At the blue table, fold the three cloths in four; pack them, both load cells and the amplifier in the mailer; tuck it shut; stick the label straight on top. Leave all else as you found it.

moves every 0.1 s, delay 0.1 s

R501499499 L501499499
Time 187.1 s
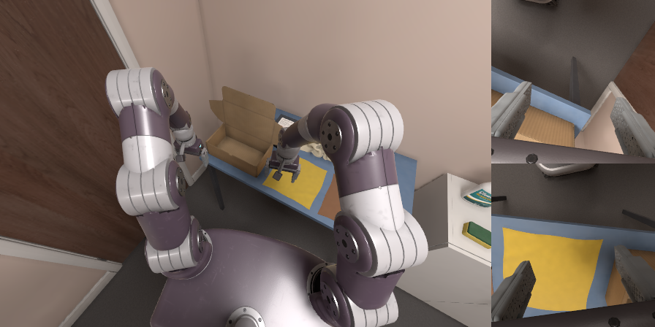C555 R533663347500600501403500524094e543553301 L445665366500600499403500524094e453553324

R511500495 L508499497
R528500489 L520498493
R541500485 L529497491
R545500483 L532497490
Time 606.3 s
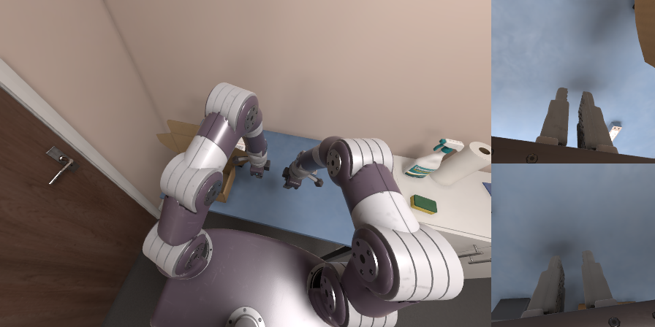C555 R546685352491598518471515405024e554573302 L516682361512599512523486596016e495563328

B550460500
B551460500
B550461500
B545464500
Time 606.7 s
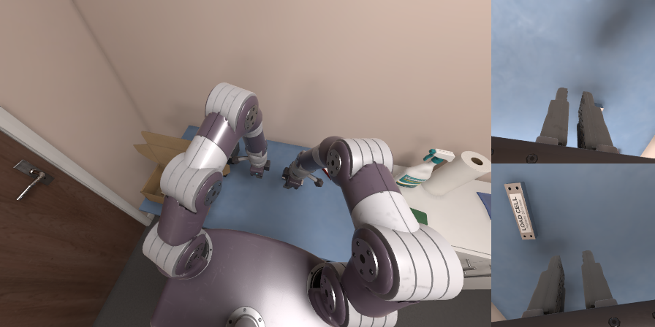C555 R545686352490598518471514405024e551573301 L515683360512599511523486596016e492563327

B540468500
B532475500
B522483500
B510491500
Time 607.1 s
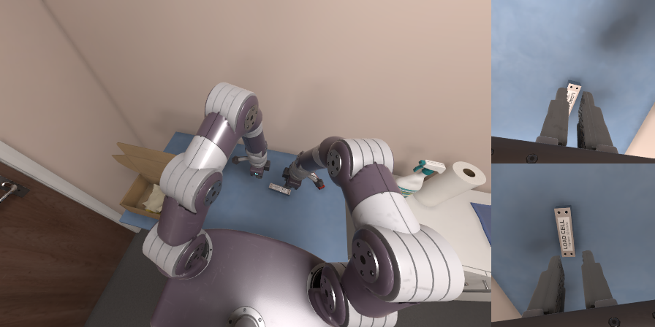C556 R544686351490598518471514405024e550573300 L514683360511599511523486596016e491563326

hold
hold
hold
hold
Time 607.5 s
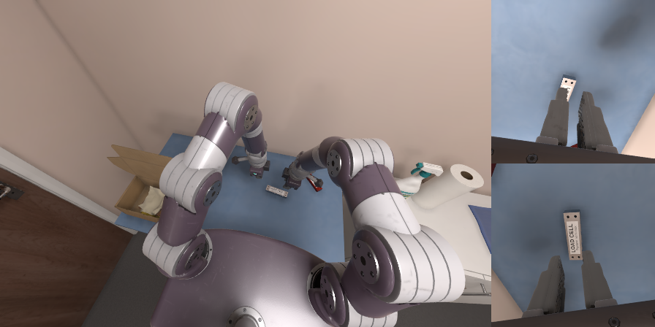C555 R545685351491598518471515405024e551572301 L515682360512599512523486596016e492563326

hold
hold
hold
R499498498500500500500
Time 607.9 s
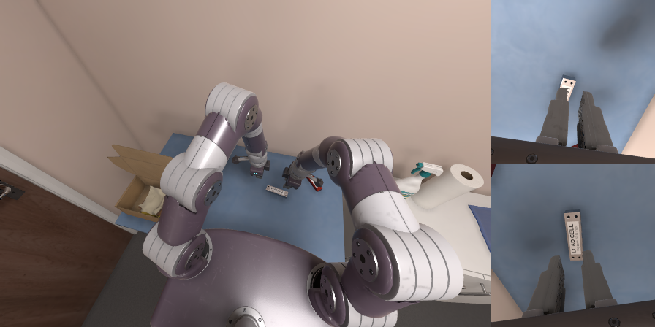C555 R545686352490598518471514405024e551573300 L515683360512599511523486596016e492563326

hold
hold
R512502505498507500506 L506504499499501501507
R523505510497513500511 L512508497498502502512
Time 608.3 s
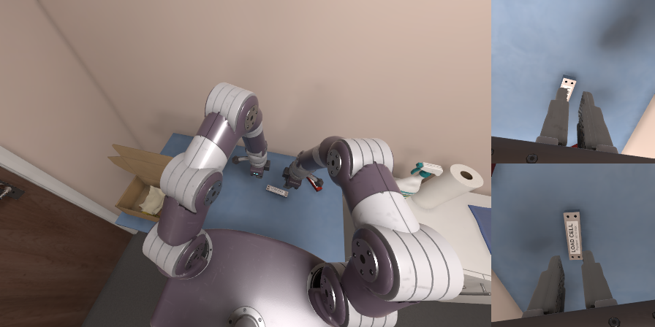C555 R545686352490598518471514405024e552573301 L515682360512599512523486596016e493563327

R529507513496516499500 L516511497498503503500
R529507513496517499506 L516511496498503502506
R529506513496517499500 L516510496498503502500
R528506512496517499505 L515510496498503502505
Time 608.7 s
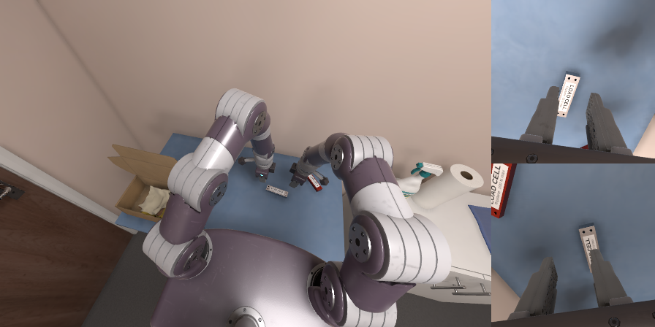C555 R556688357494599514452509413041e556577306 L520687359509599508527490596034e497568327

R528506512497516499500 L515510496498503502500
R528506512497516499505 L515510496498503502506
R529506513496517499500 L515510497498503502500
R528506513496517499506 L515511497498503502505
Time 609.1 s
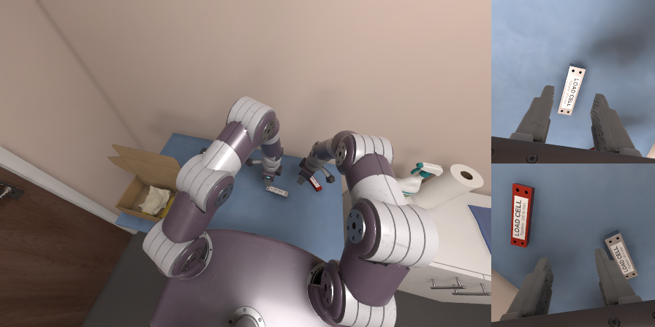C555 R568691362497600509433505426051e562582311 L527691358506600505531494595045e503573328

R528506513496517499500 L515511497498503502500
R528506512496516499505 L515510496499503502506
R527506512497516499500 L515510496499503502500
R526505511497515499500 L514509496498502502500
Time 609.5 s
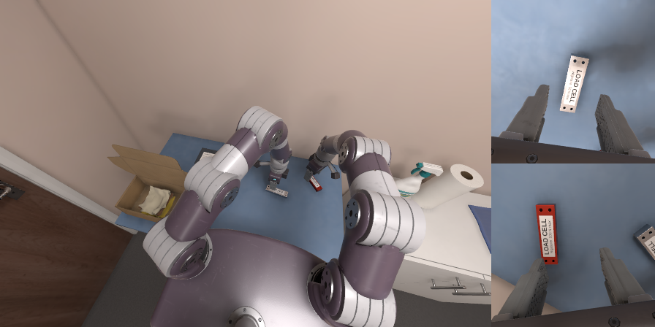C555 R580694368499600503417501445062e568590316 L533696357502600502536498593056e508579327

R516503507498510499500 L508506498
L502501499500501500500
hold
hold
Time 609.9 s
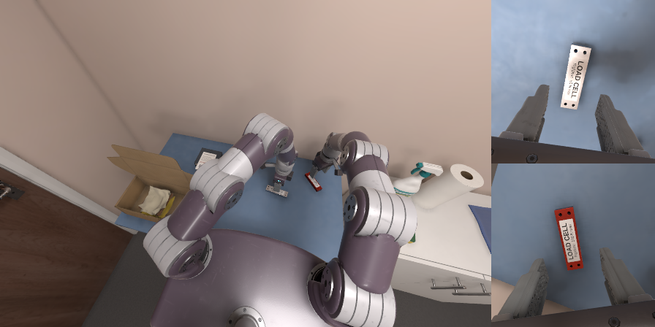C555 R587696371500600499409500458062e571596318 L537699356500600500538500593056e511584327

hold
hold
L500500501
L499500501
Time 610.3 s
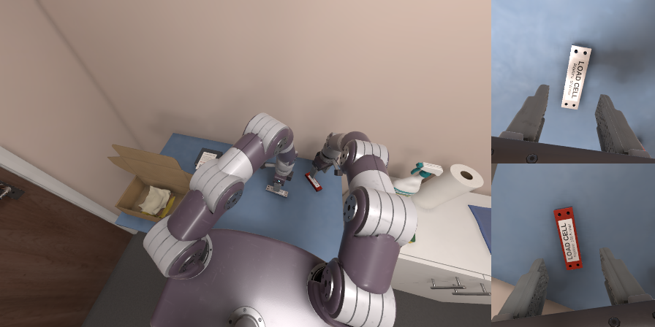C555 R587696371500600500409500458062e572596319 L537699356500600500538500593056e511583327

hold
hold
hold
R500509500500500500497 L499508499
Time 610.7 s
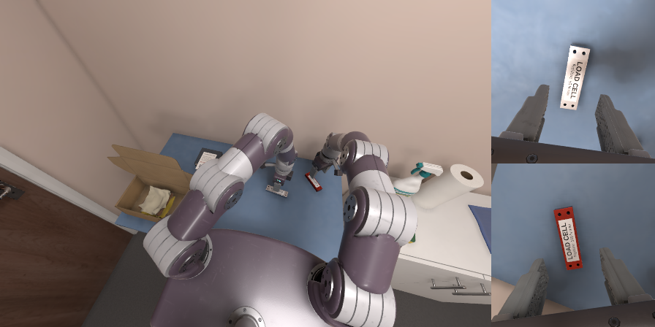C555 R587696371500600500409500458062e572595319 L537699357500600500538500593056e511584327

R501519500500500500495 L500517500500500500497
R501525499 L500522500
R502524499 L500521500
R501524499501501500500 L499521499
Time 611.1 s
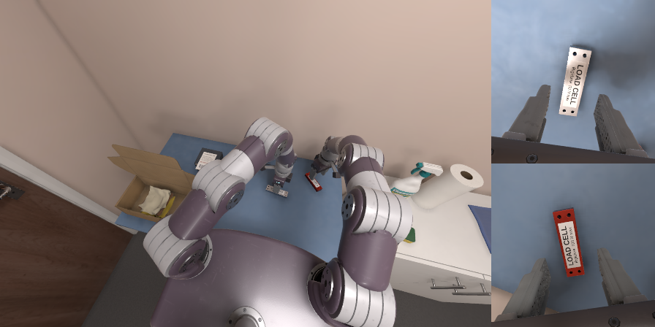C555 R588703371500600499409500458057e572601320 L537705357500600500538500593053e512589329

R501524499501501500495 L499521499500500500497
R501524499 L499521499
R501523499 L499520499
R500514499 L500512500
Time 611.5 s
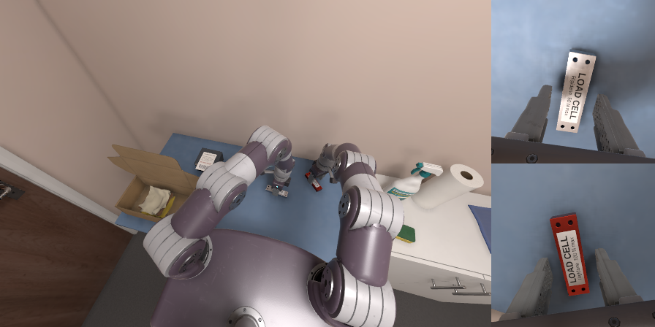C555 R588713371500600500409500458052e573610321 L537714357499600500538501593050e513597330

hold
L499499499
R499498499
hold
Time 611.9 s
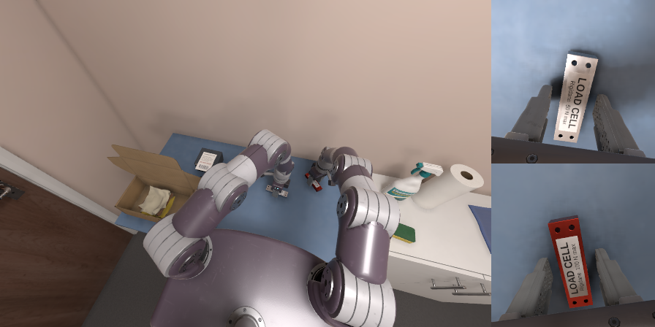C555 R589717371500600500409500458052e573614321 L538718357500600500538500593050e514600330

hold
R499499499500500500495 L499499500500500500495
hold
R499499499500500500495 L499499499500500499495
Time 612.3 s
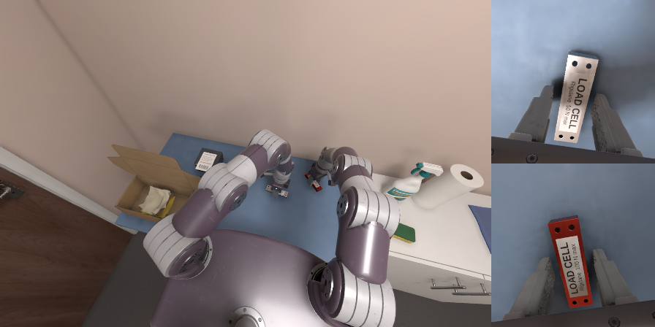C555 R589717371500600500409500458047e574614321 L538718357500600500538500593046e514600330

hold
R499499499500500500495 L499499499500500500495
hold
R500498499500500500495 L499499499500500500495
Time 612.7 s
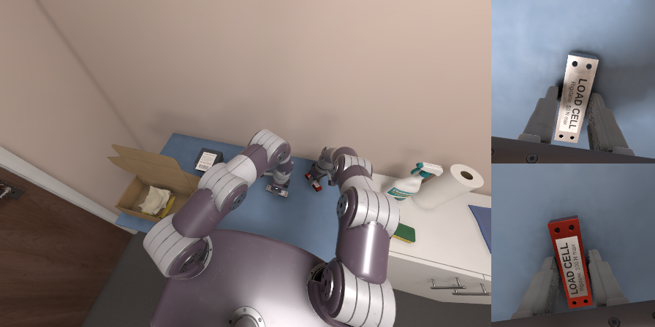C555 R589717371500600500409500458037e574614321 L538718357500600500538500593036e514600330

hold
R499498499500500499495 L499499499500500500495
hold
R499499499500500500495 L499499499501500500495
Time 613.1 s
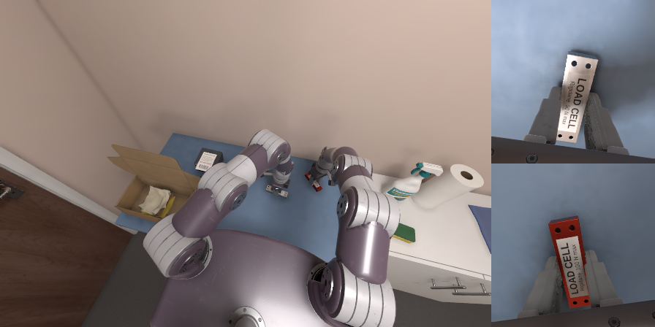C555 R589717371500600500409500458030e574614321 L537718357500600499538501593030e513600330

hold
hold
hold
R499489498500501500500 L499483499500494500500
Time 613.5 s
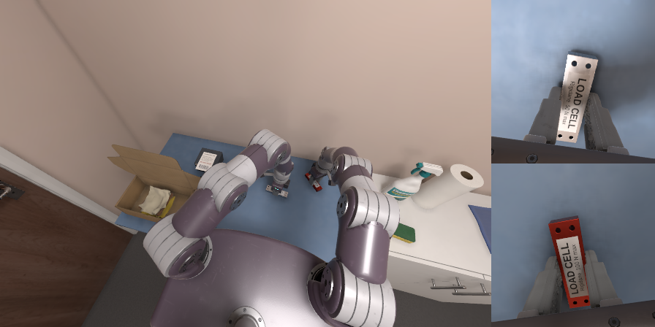C555 R589717371500600500409500458030e574614321 L538718357500600500538500593030e514600330

R499480497500503500500 L499468497500489500500
R499474496500503500500 L499467494500485500500
R499475494500503500500 L498477492500483500500
R500479489500505500500 L498484492499482500500
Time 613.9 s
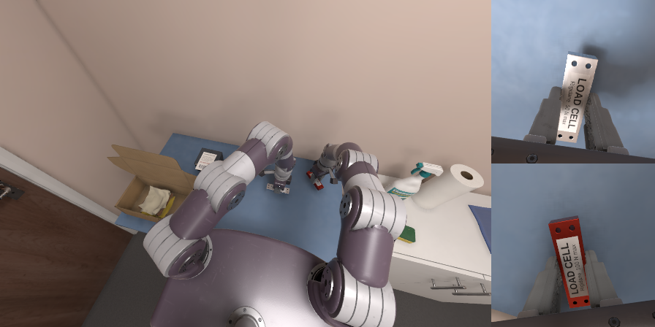C555 R589710370500600500408500461030e574607320 L537708355500600500522500598030e513591329

R501484483500507500500 L498488492499482500500
R501487479500508500500 L499489492500482500500
R502487478500508500500 L499489491500481500500
R502487478499508500500 L498489490500481500500
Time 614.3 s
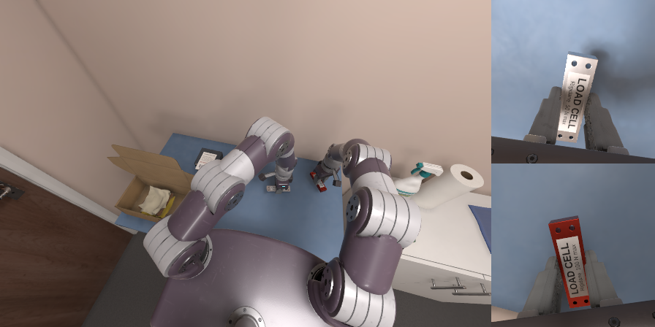C555 R590704363500600501404500471030e574598317 L537703352500600500496500600030e512586326

R502487478499507500500 L498489491500482500500
R501488478499507500500 L498489492500482500500
R501488479500508500500 L498489492500482500500
R501488479500508500500 L498489491500482499500
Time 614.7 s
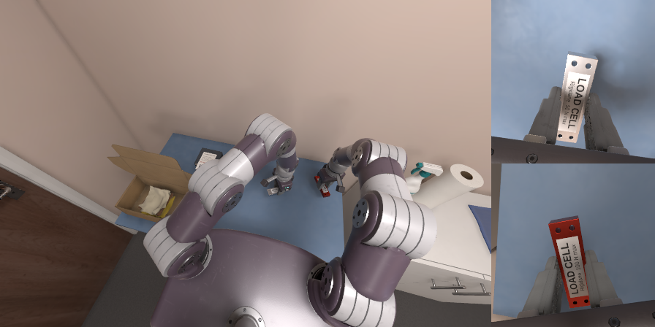C555 R591699355500600500402500481030e575590313 L537699349500600500469500595030e512581324

R502487478500508500500 L498488491500482499500
R502487478499508500500 L499488491500481500500
R502488478499508499500 L498489491499481500500
R501488478499508499500 L498489492499482500500
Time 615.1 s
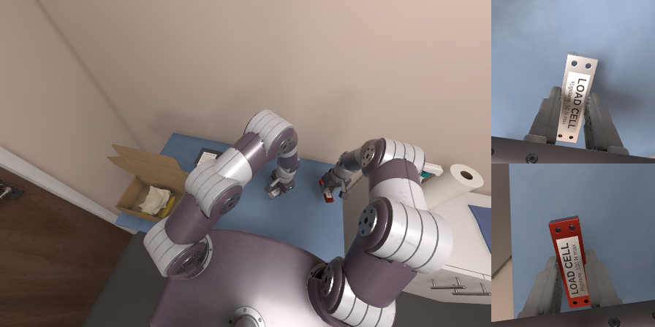C555 R592694346500600500400500493030e576582308 L537694346500600500444500583030e512577322

R501488479500507500500 L498489492500482500500
R501487479500507500500 L498489491500481500500
R502487478500508500500 L498489491500481500500
R502488479500508500500 L499489492500482500500
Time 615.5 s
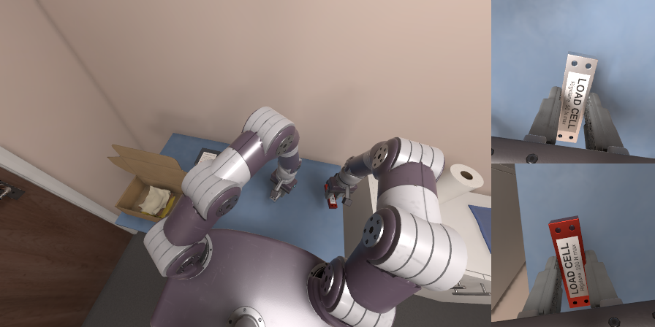C555 R593690337500600500400500504030e576576302 L536690342500600500424500565030e511572319

R502488479499508500500e500489485 L498489491500482500500
R501488479499508500500e499489485 L498489491500482499500
R501488478500508500500e499489484 L498489491500482499500
R501487478500508500500 L498488492500481500500
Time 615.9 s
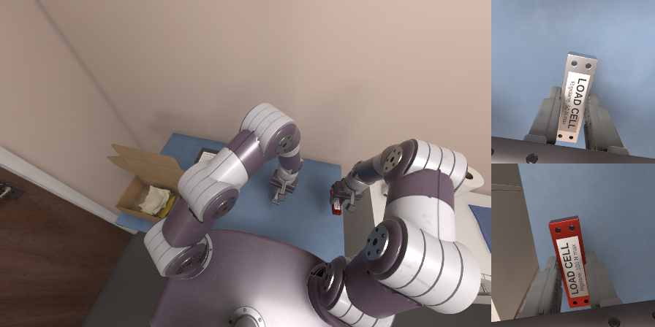C555 R594685329500600500401500516030e576571296 L536686339500600500410500543030e510568316

R501488480500507500500 L498489492500482500500
R501492487499504500500 L499493495500489500500
L499497498
hold
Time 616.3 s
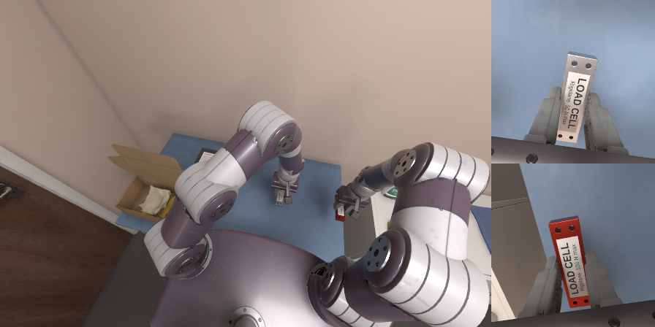C555 R595682322500600500403500524030e576566290 L536683337500600500403500524030e509565314

hold
hold
hold
R498498498 L498498498
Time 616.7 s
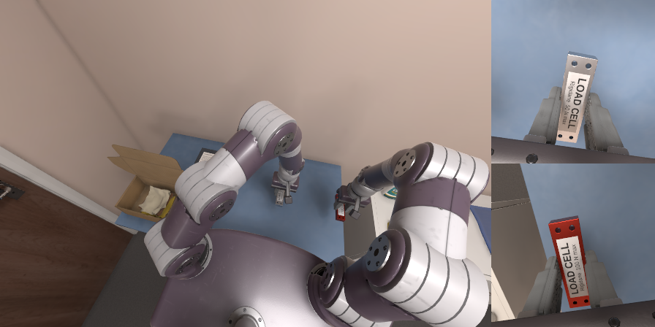C555 R595682322500600499403500524030e576566290 L536683337500600500403500524030e509565314

L498499498
L498499498
hold
hold
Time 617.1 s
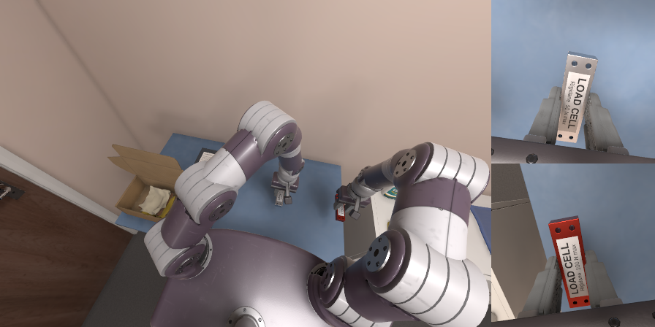C555 R595682322500600500403500524030e576566290 L535683336500600500403500524030e509565314

hold
B498503500
B492510500
B484521500
B475532500
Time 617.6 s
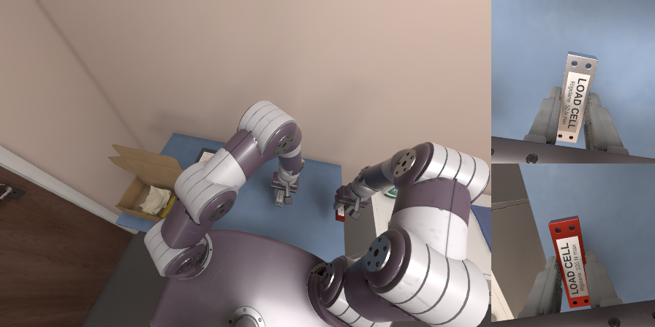C555 R594683322499600499403499524030e574566289 L535683336499600500403499524030e507565313

B468541500
L496498498500500499500 B463547500
B461550499
B461550499
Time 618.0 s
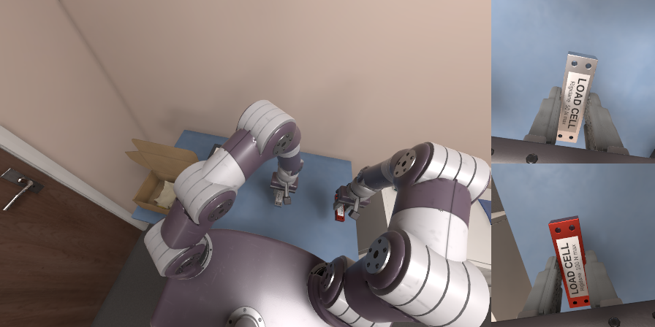C555 R594682322500600500403500523030e575566290 L535683336500600500403500524030e508564314

B464546500
B469540500
B475532500
L501499500 B482522500
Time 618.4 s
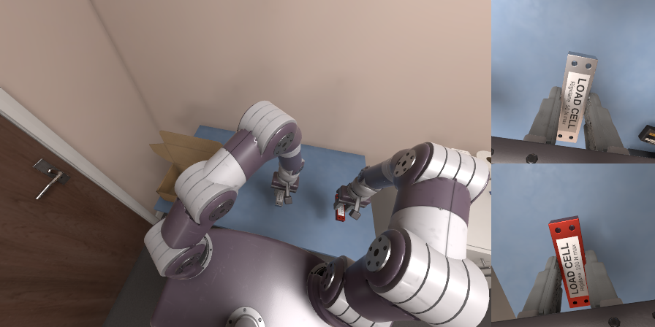C555 R596682322500600500403500524030e577566291 L536683337500600500403500524030e510565315

B491511500
B498508500
B501515500
B501527500
